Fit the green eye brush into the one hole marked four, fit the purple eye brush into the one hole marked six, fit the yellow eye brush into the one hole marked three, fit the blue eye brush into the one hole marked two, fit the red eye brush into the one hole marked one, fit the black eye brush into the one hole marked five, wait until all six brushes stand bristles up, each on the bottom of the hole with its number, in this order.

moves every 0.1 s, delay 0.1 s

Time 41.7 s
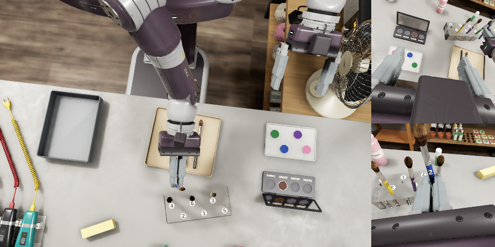C578 R492693252496541409402483497008e473608326 L557661305486561422401489509094e558557353

R504499490496494488500
R502499495498496493500e488509503 Le502500500
hold
hold
hold
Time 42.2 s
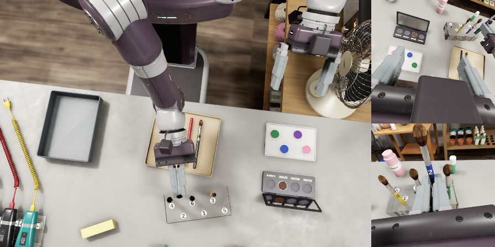C578 R494693248512533406401500487008e467613326 L557661305486561422401489509094e558557353

hold
R499499500
hold
R499499499
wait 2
R500499501
hold
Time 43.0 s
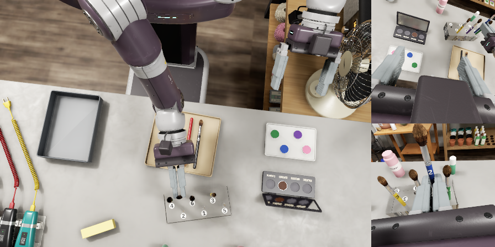C578 R494693247512533406401500487008e466613326 L557661305486561422401489509094e558557353

R500499498
R500499491e497506500 Le502500500
R501500486
R502501484499500499500
R503503485
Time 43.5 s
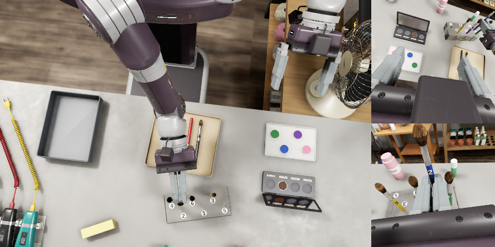C578 R495694242512533406401500488008e465615325 L557661305486561422401489509094e558557353

R502504489
R500505494
R499507499
R499507501
R500508501
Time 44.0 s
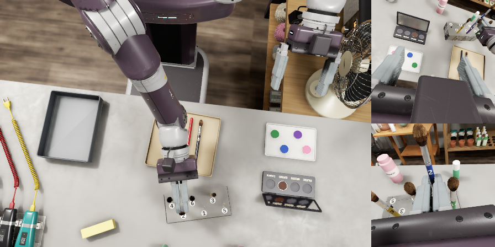C578 R495696238512532406401500488008e465620323 L557661305486561422401489509094e558557353

R500509501
R499512502
R499513501
R499515501
R499515502
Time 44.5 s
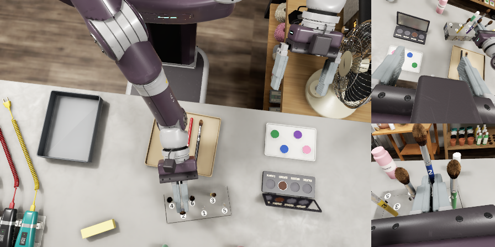C578 R496703238512532406401500488008e465626322 L557661305486561422401489509094e558557353

R499512501
R499509501
R499506501
R499503501e493512510
hold
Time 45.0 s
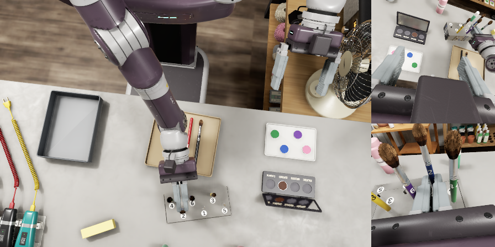C578 R496709238512532406401500488008e465633322 L557661305486561422401489509094e558557353

R499501502
hold
hold
R499501501501500500514
R499501501501500500505
